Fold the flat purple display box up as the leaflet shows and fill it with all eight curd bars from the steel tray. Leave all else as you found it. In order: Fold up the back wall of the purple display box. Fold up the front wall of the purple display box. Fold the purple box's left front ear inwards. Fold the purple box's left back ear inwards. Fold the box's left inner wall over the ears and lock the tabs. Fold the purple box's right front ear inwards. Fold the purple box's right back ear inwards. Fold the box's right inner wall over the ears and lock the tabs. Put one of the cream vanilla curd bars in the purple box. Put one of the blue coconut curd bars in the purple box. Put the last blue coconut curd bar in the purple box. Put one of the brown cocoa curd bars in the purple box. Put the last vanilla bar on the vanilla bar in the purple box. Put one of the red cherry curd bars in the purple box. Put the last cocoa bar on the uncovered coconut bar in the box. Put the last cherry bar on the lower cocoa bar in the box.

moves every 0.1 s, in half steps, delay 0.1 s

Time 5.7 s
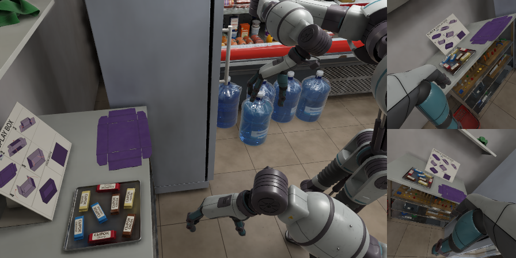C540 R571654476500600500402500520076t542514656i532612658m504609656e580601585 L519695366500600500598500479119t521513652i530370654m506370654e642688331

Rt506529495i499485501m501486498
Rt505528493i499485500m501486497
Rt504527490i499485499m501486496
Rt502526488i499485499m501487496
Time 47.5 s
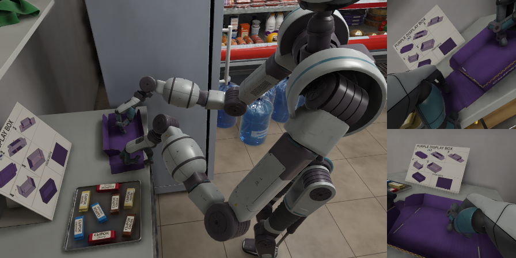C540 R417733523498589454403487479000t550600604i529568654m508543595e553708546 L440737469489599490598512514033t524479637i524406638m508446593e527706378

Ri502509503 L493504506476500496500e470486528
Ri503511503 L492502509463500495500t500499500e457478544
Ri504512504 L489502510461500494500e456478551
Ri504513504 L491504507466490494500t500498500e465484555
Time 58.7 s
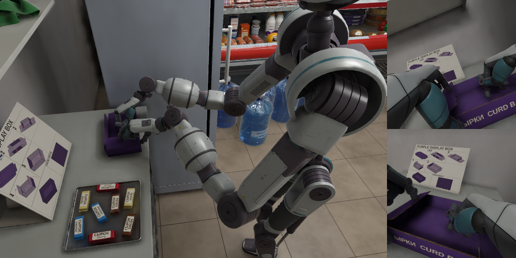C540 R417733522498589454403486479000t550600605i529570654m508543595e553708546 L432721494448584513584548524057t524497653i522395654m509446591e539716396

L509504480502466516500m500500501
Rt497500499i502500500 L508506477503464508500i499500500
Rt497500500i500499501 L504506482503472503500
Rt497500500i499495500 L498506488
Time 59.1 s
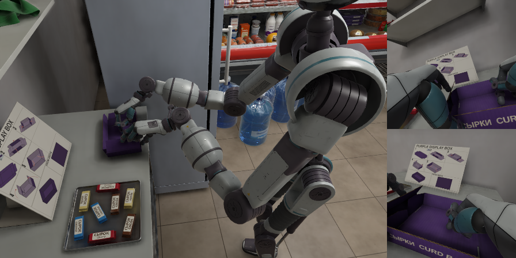C540 R417733523498589454403487479000t551600604i531570654m508543595e553708546 L434721489439579503572554543057t524498653i521394654m509446591e546719402

Ri498494499 L492506499497504501500
Ri497494499 L486504511494520499500e482494466
L481506518493532495500e472488455
L478508521495536487500e470486454
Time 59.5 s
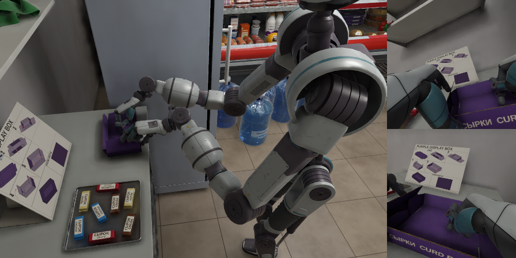C540 R417733522498589454403486479000t550599605i529569655m508543595e553708546 L434720490439579505575555537057t521497653i521394654m509446592e546719402

Ri500496499 L476510520498530480500e467484470
Rt497501499i502497499 L474512519501520472500
Ri503499499 L475514517500514470500
Ri503502500 L478514515498510469500
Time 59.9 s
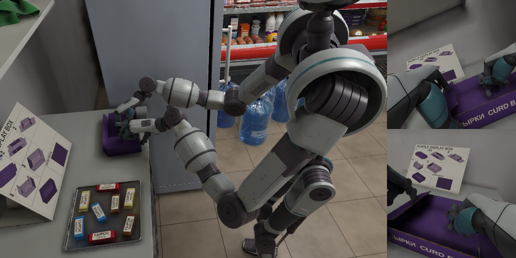C540 R417733522498589454403486479000t550599605i529569655m508543595e553708546 L431722494454588514588543521057t519497653i521394654m509446592e539716396

Ri503502500 L483514508498506471500
Rt497501499i502501500 L487514505497502472500
Rt497500499i500501500 L489514504495498476500e473486523
Rt497500500i499500501 L489512504494498478500e465480515
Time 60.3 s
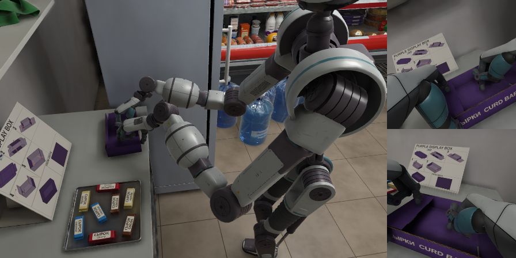C540 R417733523498589454403487479000t551600605i531570654m508543595e553708546 L430724496472595513595525517056t520496653i521394654m509446592e533713401

Ri498499501 L492512503497498481500e467480505
Ri497497500 L493512501
hold
hold
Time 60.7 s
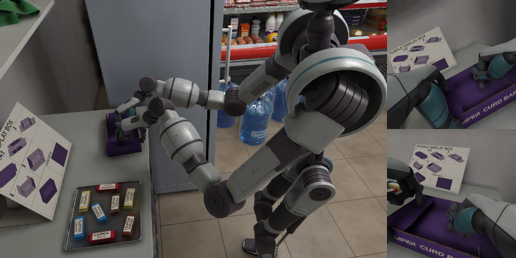C540 R417733522498589454403486479000t550600605i529570655m508543595e553708546 L430724496480597511597518518055t521495653i521393654m509446592e527710402

Ri500497499 L493514501499500497500
Ri502497499 L494512499503500503500
L493508497504502511500
Ri502497499 L493504497505502518500
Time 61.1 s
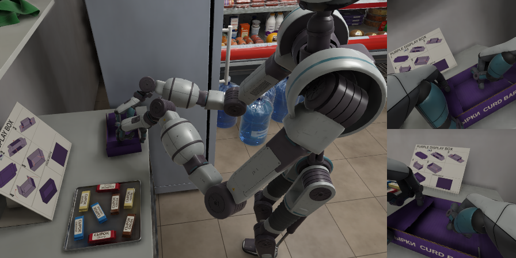C540 R417733522497589454403486479000t550600605i530569655m508543595e553708546 L430724496477597512596521517055t521495653i521394654m509446592e528710402

Ri502498499 L494500498506500522500
L498500495505498524500
Ri500498500 L501500492503494528500
Rt497500499i499497500 L505500489502490531500t500493500e532516481
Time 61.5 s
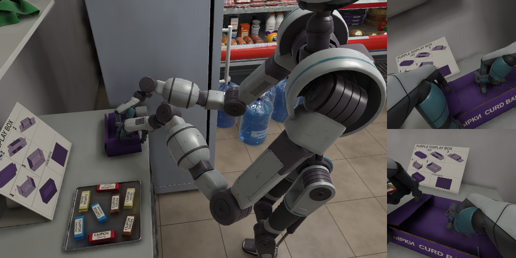C540 R417733523497589454403486479000t551600605i531570654m508543595e553708546 L430723495462591515592535518058t522499653i521394654m509446592e533713397

Ri497497500 L508500486501486533500t499491500i501502500m500500499e534516487
L510502482498478530500t498490500m500500498e535518504
L510502478499470523500t497491501e535518526
L508506477503464514500t497492501i500500501e529516539
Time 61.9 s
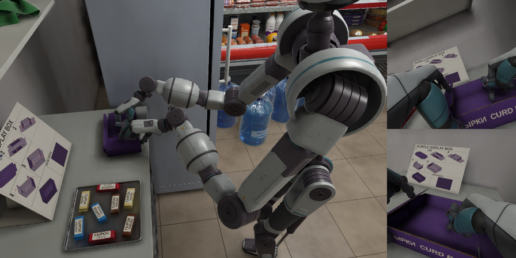C540 R417733522498589454403486479000t551599605i529569655m508543595e553708546 L432721492443582510580552530057t524498653i522395654m509446590e539716396

L503506477504466506500
Ri500498499 L498508484504478502500
Ri501498499 L494508493500492500500t497491500i500501500
Ri502499499 L487506505496510500500t497487500i500505499m500500499
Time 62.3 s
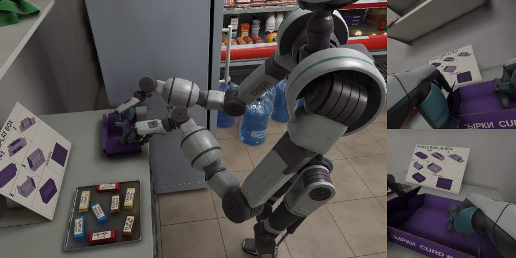C540 R417733522498589454403486479000t550599605i529570655m508543595e553708546 L434721489439579502571554545058t524499653i521395655m509446590e544719403

Ri502499499 L483506514492526499500m500500498
L479506517492534492500t499488501i500504500m500500497
Ri501498500 L475508517495534487500t502489501m500500497e468482458
Ri499497500 L473510517499526478500t504489501m500500497e463480475
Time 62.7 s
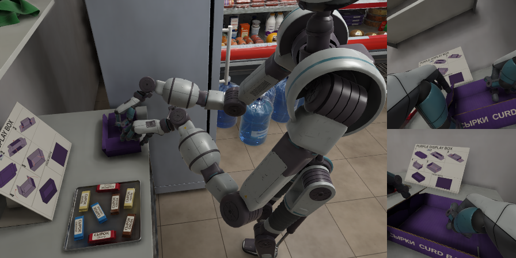C540 R417733523498589454403486479000t551600605i531570654m508543595e553708546 L432721492443582509580552530053t519496653i521399654m509446587e542717398

Ri498495500 L471514516501518472500t503491501i500499500m500500497e462480497
Ri498494499 L473516517500512470500t503492501i500498500
Ri498494499 L477516512498508469500t503493501i500497500
Ri499494498 L483516510497504472500m500500502
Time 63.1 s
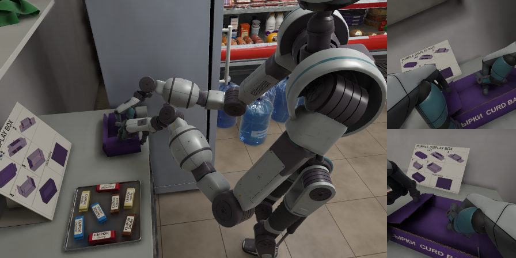C540 R417733522497589454403486479000t551599605i529570655m508543595e553708546 L430723495461591514592536518055t517497653i521398655m509446584e534713396

Rt497501498i500494497 L486514507497500477500t504493500i500498500m500500503
Ri501497498 L489514506494498478500m500500504
Ri502497498 L489514504494496478500t503494500i500499500m500500503
L489512504m500500503
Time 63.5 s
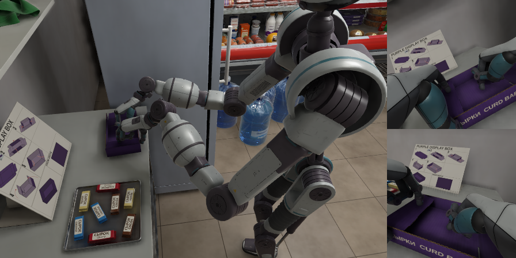C540 R417733522497589454403486479000t550599605i530570654m508543595e553708546 L429724496477597511596521517055t519496653i521395654m509446587e530711401

Ri501496499 L493516501500500491500i501499500
Ri500495499 Lm500500502
Rt497501499i499494499 L494516499t502496501
R503534497
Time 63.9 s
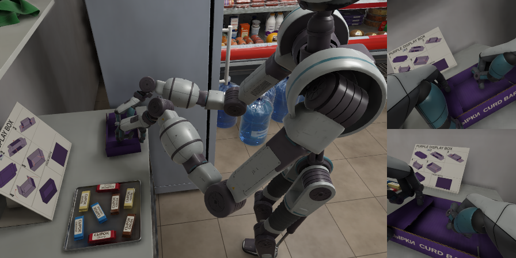C540 R417733523497589454403486479000t551600604i531571655m508543595e553708546 L429724496480597510597518517055t520495653i521394654m509446590e528710403

R503522499i499494499 L497514501499500497500m500500501
R501510498i499493499 L499514502500500500500
R498490499 L499514502
R494470498i500492498
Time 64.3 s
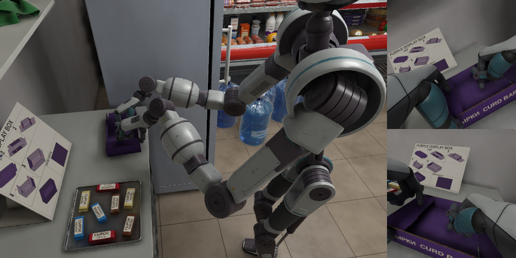C540 R417733522499589455403488479000t550599605i529570656m508543595e553708546 L429724496478597510596520517054t521494653i521393654m509446591e528711403

R485440495i501496498 L498510499
R477428492i501500499
R460434487i501502500
R443450480
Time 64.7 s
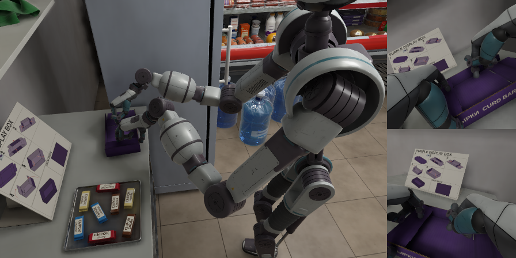C540 R413720521499589455403489479000t550599605i529568654m508543595e549705547 L429724496478597510597520517054t521494653i522392654m509446591e528711403

R434474476
R436502477
R454526485e466474494
R475536491e486484511
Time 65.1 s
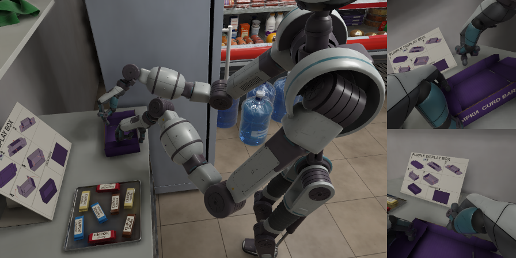C540 R400715517500589455403490478000t550600605i529570655m508543595e536697544 L429724496479597510597520517053t522493653i522392654m509446591e529710403

R491538500e501496513
R499534502
R502522501
hold
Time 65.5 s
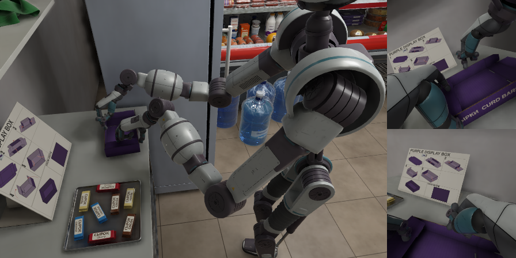C540 R398721516500589455403489478000t550600605i529570655m508543595e534695546 L429724496478597510597520517053t522492653i522392654m509446591e529710403

hold
hold
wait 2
R500508500
R500510500
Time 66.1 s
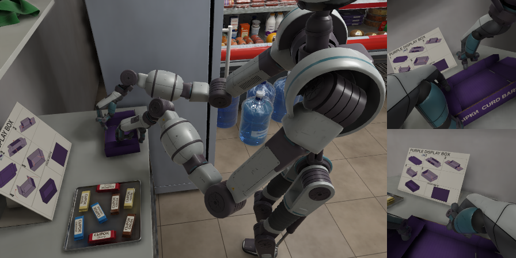C540 R398721516500589455403489478000t550600605i529570655m508543595e534695546 L429724496478597510597520517053t522492653i522392654m509446591e529710403

Ri501500500
Ri502501500
Ri503501501
Ri503502501
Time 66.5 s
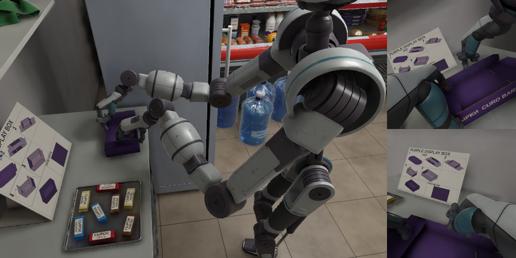C540 R398721516500589455403489478000t550600605i529569654m508543595e535695546 L429724496478597510597520517053t522492654i522391654m509446591e529710403

R498500499t497501499
R494492498t497501499i502503501
R490488498i501502501
R488494497i500501500
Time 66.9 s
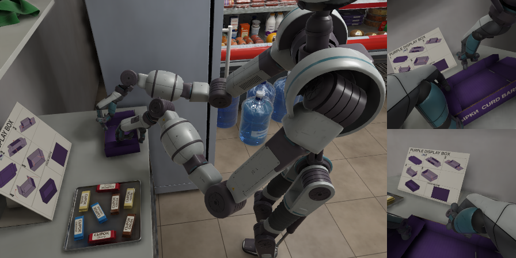C540 R398721516500589455403489478000t551599605i531571655m508543595e534695546 L429724496478597510597520517053t522492654i522391654m509446591e529710403

R488506497t497501499i499499499
R493516497i499498499
R498516499i500499500
R500512500
